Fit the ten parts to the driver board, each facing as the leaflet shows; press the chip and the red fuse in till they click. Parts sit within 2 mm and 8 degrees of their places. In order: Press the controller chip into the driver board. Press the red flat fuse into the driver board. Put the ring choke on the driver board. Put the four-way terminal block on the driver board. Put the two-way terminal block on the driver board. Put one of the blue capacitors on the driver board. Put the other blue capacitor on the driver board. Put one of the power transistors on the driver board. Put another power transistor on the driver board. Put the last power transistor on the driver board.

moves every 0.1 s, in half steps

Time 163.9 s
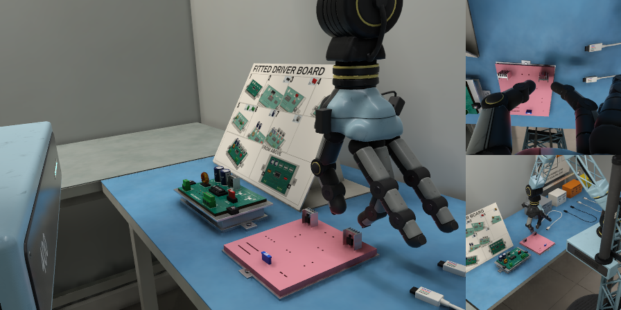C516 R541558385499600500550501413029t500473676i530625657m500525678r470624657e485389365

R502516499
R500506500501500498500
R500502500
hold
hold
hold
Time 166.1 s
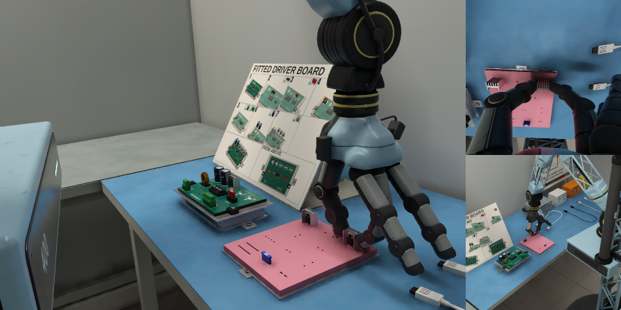C516 R542567385500600500549500413020t500477676i530622659m500520678r470622659e491395369

R500488500t500503499i500493506r500495504
R498476499i500493506r500493506
R498462501i500493506r500493506
R494456507i500496503r500493505
R481466522i500499500r500497502
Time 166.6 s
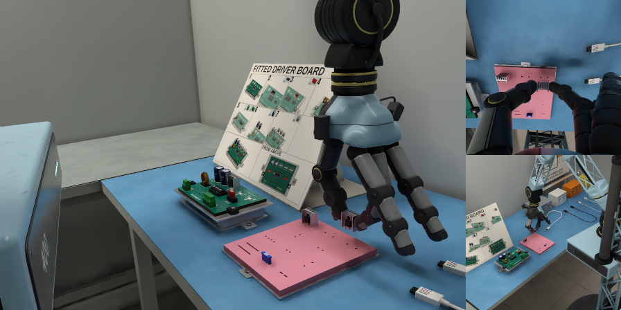C516 R541559386500600500549500413020t500477676i530613667m500519678r470613666e486391366

R461482543i500502498
R440494570r500498501
R423498588
R411500600
R410500603
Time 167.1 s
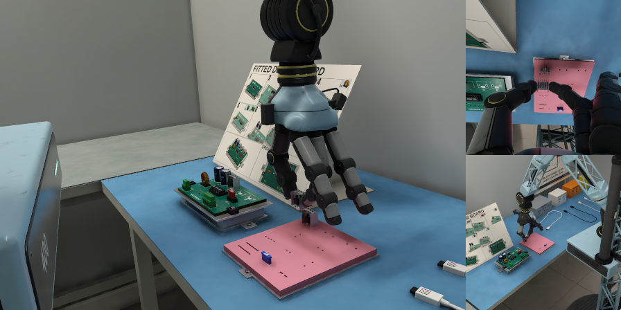C516 R523557407500600500549500413020t500477676i530611668m500519678r470610668e472390374

R413500602
R419502594
R436504571
R458506546
R481506524
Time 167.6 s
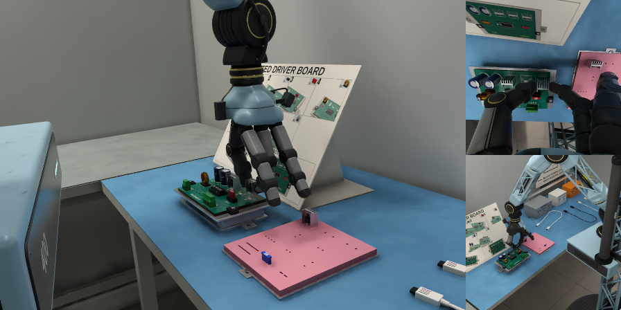C516 R506558426500600500549500413020t500477676i530611668m500519678r470610668e458393383

R493504509
hold
hold
R500500500
R500502500
hold
